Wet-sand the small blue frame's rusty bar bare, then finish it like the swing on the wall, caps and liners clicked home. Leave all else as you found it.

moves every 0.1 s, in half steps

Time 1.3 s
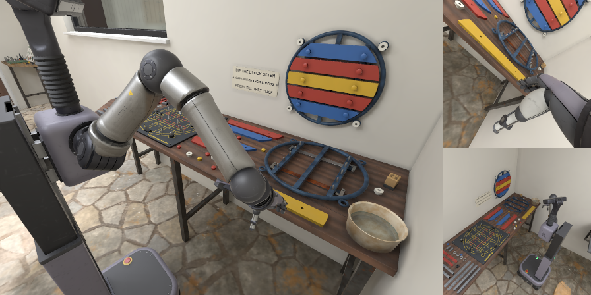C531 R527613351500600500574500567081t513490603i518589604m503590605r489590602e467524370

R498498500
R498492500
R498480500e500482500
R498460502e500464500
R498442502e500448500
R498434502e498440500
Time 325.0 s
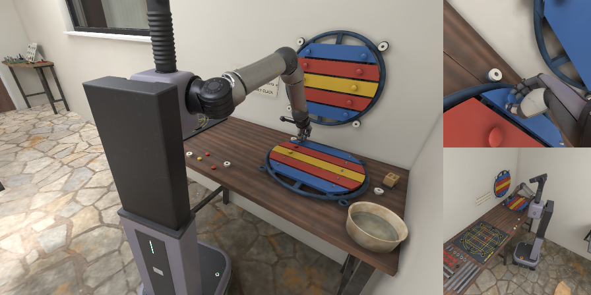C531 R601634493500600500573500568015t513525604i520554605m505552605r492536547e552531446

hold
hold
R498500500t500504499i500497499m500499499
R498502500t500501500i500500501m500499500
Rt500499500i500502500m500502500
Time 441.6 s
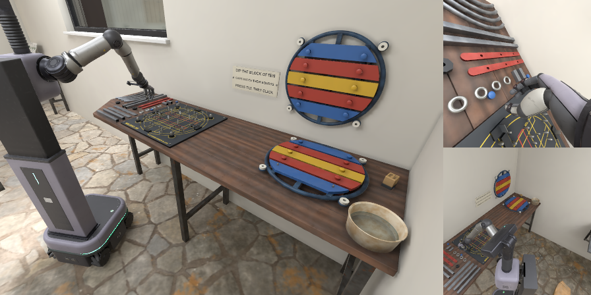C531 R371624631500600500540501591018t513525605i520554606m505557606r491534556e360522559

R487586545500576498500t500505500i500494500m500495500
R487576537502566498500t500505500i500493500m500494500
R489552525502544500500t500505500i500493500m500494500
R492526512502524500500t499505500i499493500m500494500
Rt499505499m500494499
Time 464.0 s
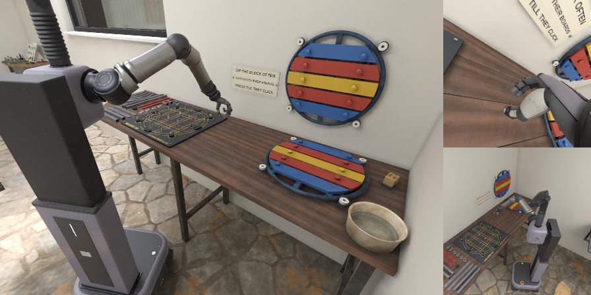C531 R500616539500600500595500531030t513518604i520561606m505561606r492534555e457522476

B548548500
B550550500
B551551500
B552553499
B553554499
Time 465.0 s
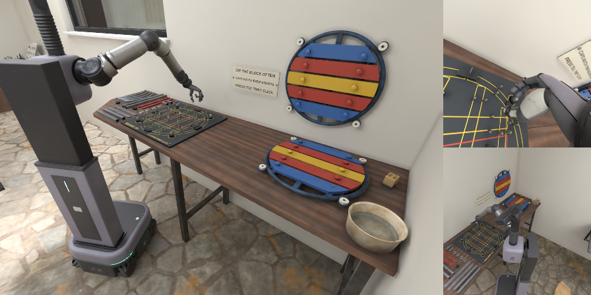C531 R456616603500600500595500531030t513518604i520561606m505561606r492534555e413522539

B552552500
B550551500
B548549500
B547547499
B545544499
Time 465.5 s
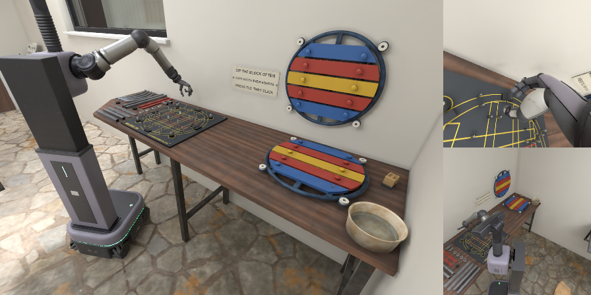C531 R435616632500600500595500531030t513518604i520561606m505561606r492534555e392522570

B542542500
B538539500
B535536500
B532533500
B529529500
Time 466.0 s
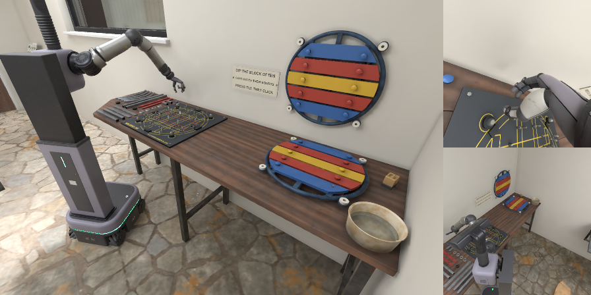C531 R419616655500600500595500531030t513518604i520561606m505561606r492534555e376522593

B526525499
B522522499
B518518500
B513514500
B509509500
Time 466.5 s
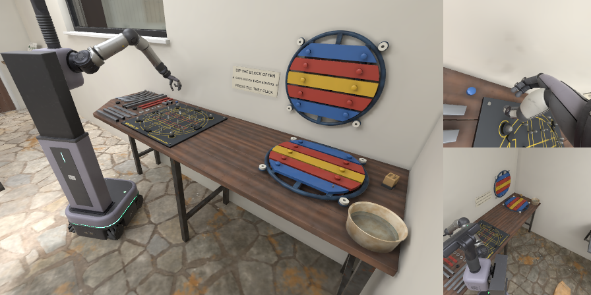C531 R412616666500600500595500531030t513518604i520561606m505561606r492534555e367522605

B505505500
hold
hold
hold
hold
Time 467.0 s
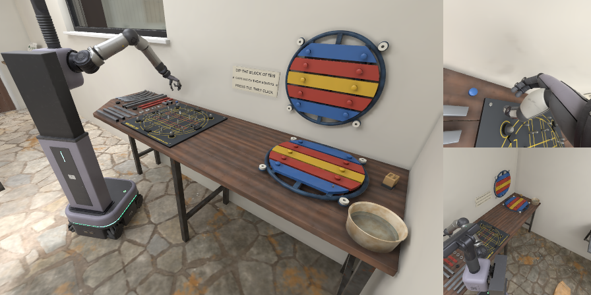C531 R412616667500600500595500531030t513518604i520561606m505561606r492534555e366522607

hold
hold
hold
R496524519500502500500
R490554541
R486588564500506498500
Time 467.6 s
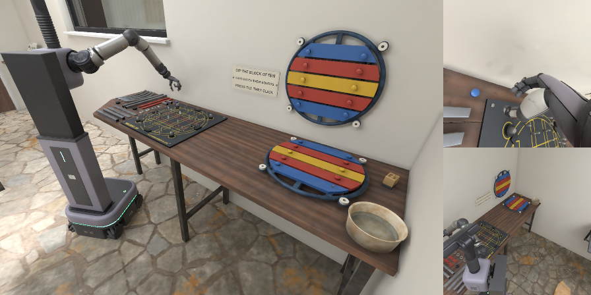C531 R411617668500600500595500530030t513518604i520561606m505561606r492534555e366525610

R482606575
R482604565502506500500
R485588546502504500500
R490556522
hold
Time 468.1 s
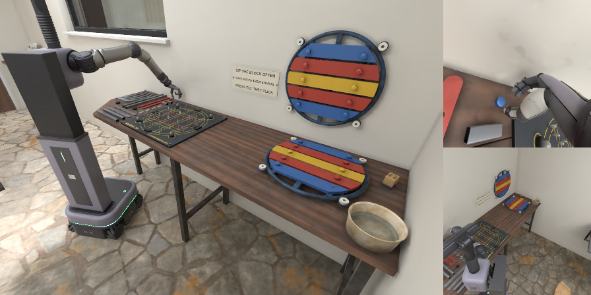C531 R409637680500600500596500527030t513518604i520561606m505561606r492534555e361543622

R496508503
hold
hold
hold
R500508498
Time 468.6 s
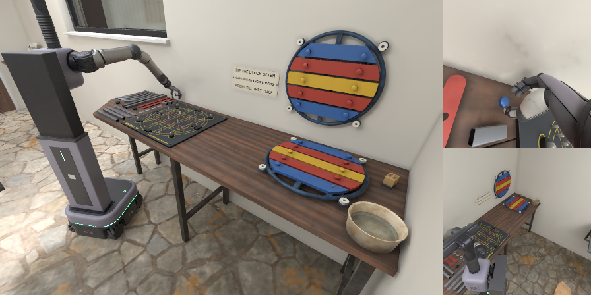C531 R408639681500600500596500527030t513518604i520561606m505561606r492534555e361545623

R500518498
R500526500
R498528500t500504500i500495500m500495500
R498524500i500494500
R498518498t500504500i499494500m500494500
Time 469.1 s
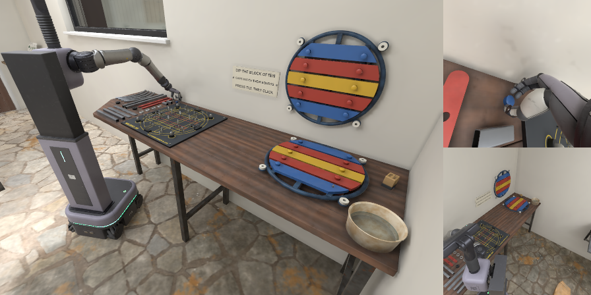C531 R409644681500600500596500527023t513521604i520556606m505557606r492534555e360549624

Rt500504501i499495500m500495500
Rt500503501i500497500
R498500498t499500500m500499500
Rt500505498i500497499m500497499r500500499
Rt501510497i499495498m500495498r500500497
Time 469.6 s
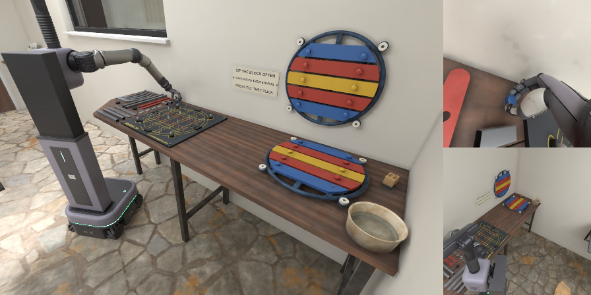C531 R409645681500600500596500527017t513523604i520552605m505553606r492534555e360550624

hold
R498494498t501512496i499494498m500495497
R498484498m500495497r500500498
R498464498t501513496i499493498m500493497r500500498
R497440496r500500498
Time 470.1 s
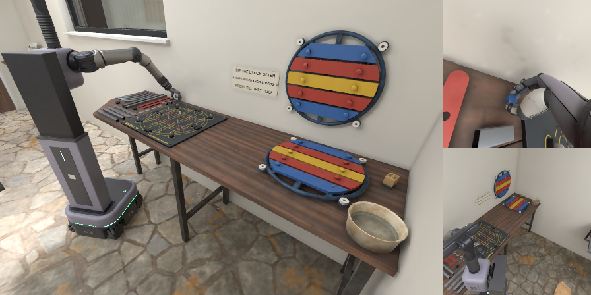C531 R409642681500600500596500527015t513525604i520552605m506552605r492534551e360549624

R489412486
R478390474r500500498e508392466
R460384455
R450392443
R452412442t502513496m499495498r500501498
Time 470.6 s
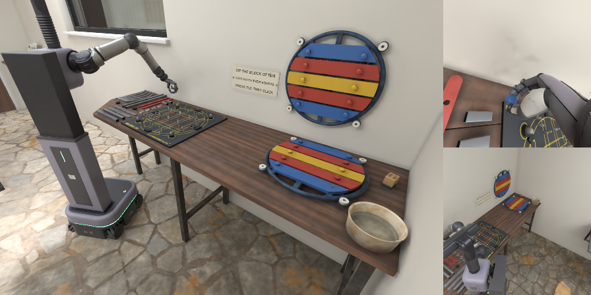C531 R404624676500600501596499527014t513525604i520552605m506551605r492534549e362529617

R460434451
R475460468
hold
Ri498492498r500501499
R496498499
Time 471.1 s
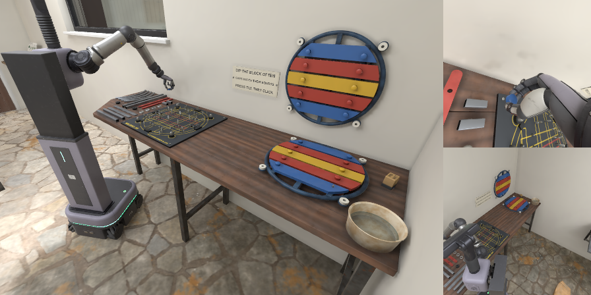C531 R399616670500600500596500527014t514525604i520552605m505552605r492535547e361519611

hold
hold
hold
B499498500
B496494499
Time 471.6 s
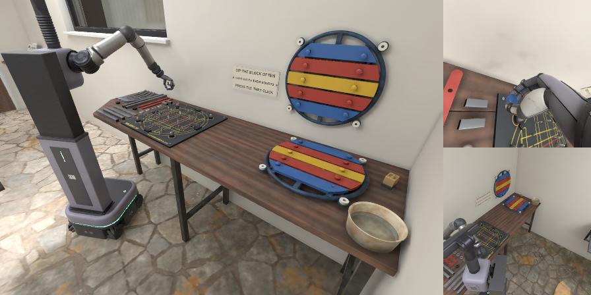C531 R399616669500600500596500527014t514525604i519552606m504552605r492536546e361519611

Rt500512496 B493489498
B490485497
B487481496
B484476496
B482472495
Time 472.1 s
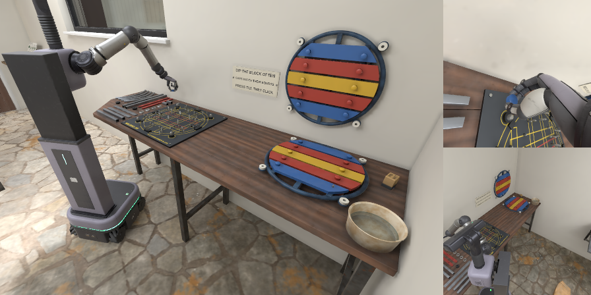C531 R409616660500600500597500526014t513525604i519551606m504552605r492536546e369519603

B479468494
B477465494
B474461493
Rt499512496 B472458492
B469454492
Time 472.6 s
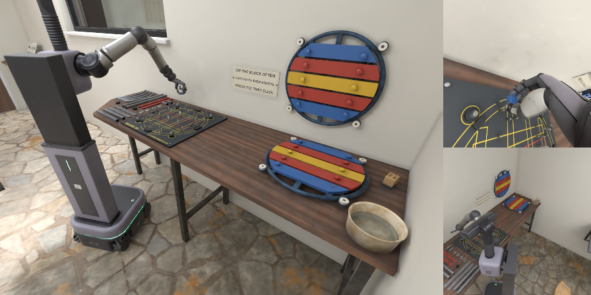C531 R429616639500600500597500523014t512525604i519551605m504552605r492536546e386519584

B468451491
B466448491
B464446490
Rt502512497 B462444490
B461442489
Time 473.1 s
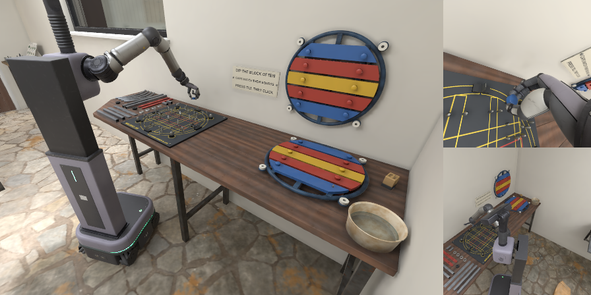C531 R455616610500600500598500520014t511525604i519551605m504552605r492536546e410519557

B460440489
B459438489
B458437489
B458437488
B457436488
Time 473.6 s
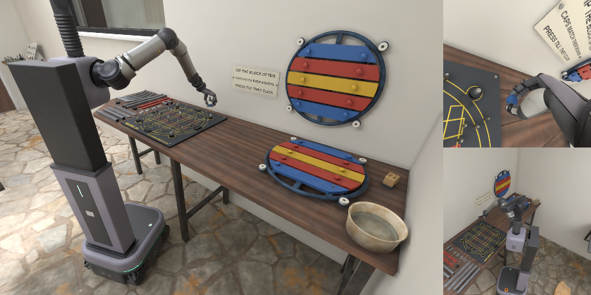C531 R485616574500600500599500515014t512525604i519551605m504552605r492536546e438519524

B457436488
B457436488
B458436488
B458436489
Rt503513496 B458438489
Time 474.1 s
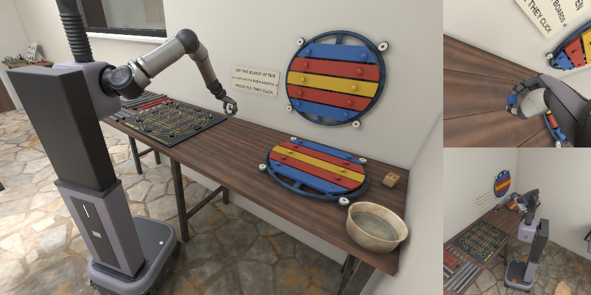C531 R514616536500600500599500511014t512525604i519551605m504552605r492536546e464519488

B459439489
R496496499 B461441489
B462442490
B463445490
B465447490
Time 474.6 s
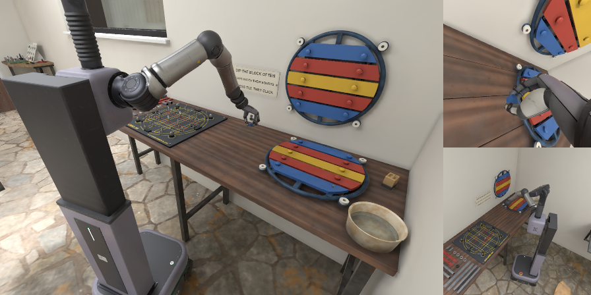C531 R539616501500600500600500507014t513525604i519551605m504552605r492536546e488519454

B467450490
B468452491
Rt500513497i499492497m501495499 B470456492
B473459493
B476463494
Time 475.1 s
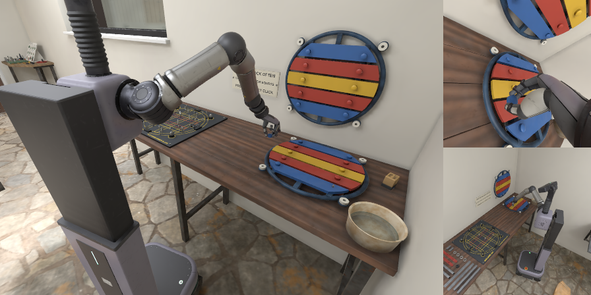C531 R557616472500600500600500504015t512525604i520550605m506553606r492536546e505519427

Rt501511497i499494498 B478466494
Rt501508498i499496499m500496499 B480470494
Rt501506499i499497499m500497499 B483474495
Rt501504499i500498499m500498499r500500501 B486478496
Rt501503499i500499499r500500502 B488483497
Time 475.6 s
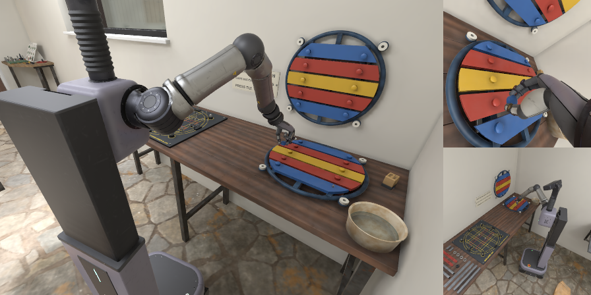C531 R567616455500600500600500503016t512523605i520551605m506553606r492536547e515519409

Rt501503499i500499500r500499503 B491487498
Rt501505499m500497499r500499503 B494492499
Rt501509498i499496499m499495498 B498496499
Rt501514496i499493498m499493497r500501500
Rt501512497i499494498r500501498
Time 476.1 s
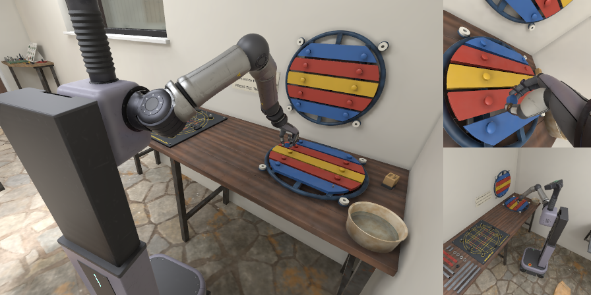C531 R569616452500600500600500502015t513524604i520551605m505552605r492535550e518519405

Ri499494498
Rt501510497m500494498r500500498
Rm500495498
Rt500509498i499495499
hold
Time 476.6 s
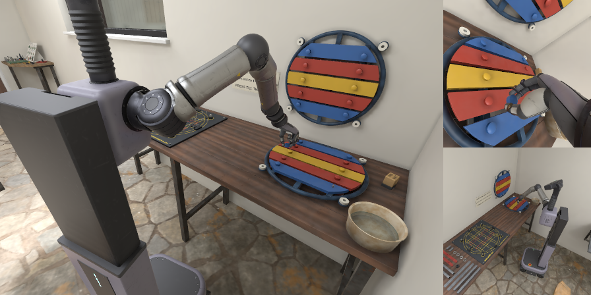C531 R569616452500600500600500502015t513524604i520551605m505552605r492536547e518519405

hold
Rt500507499i499496499m500496499
Rt500506499i499497499m500497499
Rt500504499i499498499m500498499r500500501
Rr500499502
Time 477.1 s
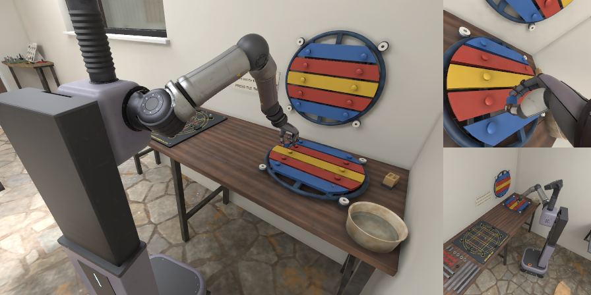C531 R569616452500600500600500502016t513523605i520551605m505552606r492536547e518519405

Rt500503499i500499499r500499503
R504500491m500498500r500499503
R522504469500496500500t501506499i500498500
R547510438500492500500t501510497i499496499m500496498
R574516402500488500500t501512497i499495499m500494498r500501498
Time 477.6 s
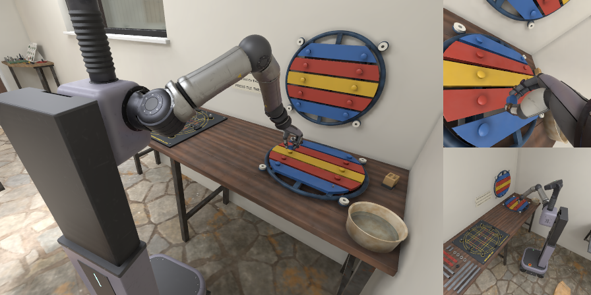C531 R574617447500600500600500505015t513524604i520551605m505552606r492534551e519519402

R594522375500484500500t501509498m500495498
R605524361500482500500t501508498
R608526356500482500500t500506499i500496499m500496499r500501498
R607524359500482498500t500505499i500497499m500497499r500500499
R599524370500482498500t500504499i500498499r500500501
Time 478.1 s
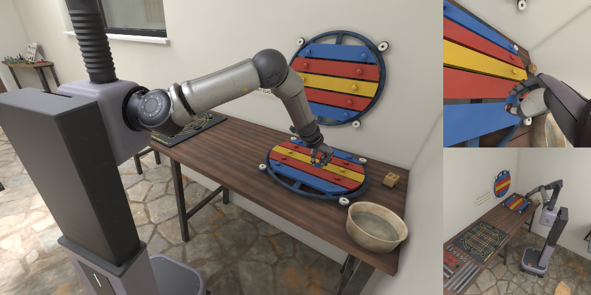C531 R594622420499600500599501516016t513523605i520551605m505552606r492536548e526526386

R581522394500486498500t500503499m500498499r500499502
R558522423500488498500r500499503
R532524455t500504499i499499500
R512524477t501508498i499498499m500497498
Rt501512497i499495499m500495498r500500499
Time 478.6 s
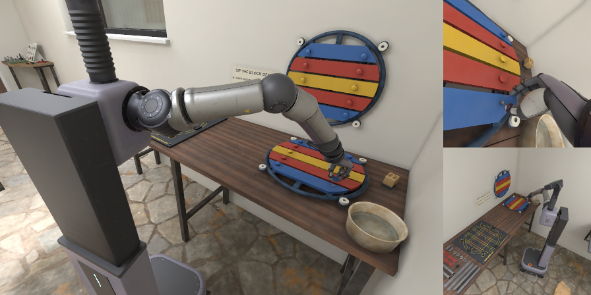C531 R604627408500600500597500522016t513523604i520551605m505552605r492535551e529537374

R498508498t501513497m500494498r500500498
R498502500t501515496i499493498m500493497
Rt501512497r500501498
Rt500509498i499495498m500495498r500501498
Rt500506499i499496499m500496499
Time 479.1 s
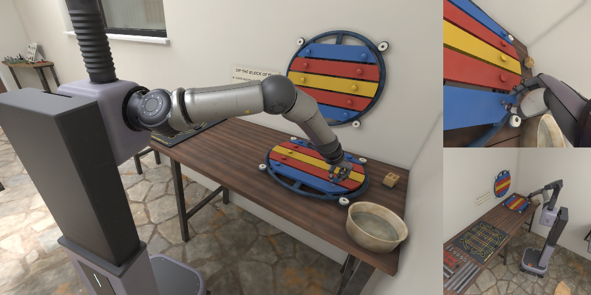C531 R604628408500600500597500522015t513524605i520551605m505552605r492536548e529538374

Rt500505499i499498499m500497499
Rt500504499m500498499r500500501
R496498503i500499499r500499502
Rt500503499i500499500r500499503
Rt501505499i500498500
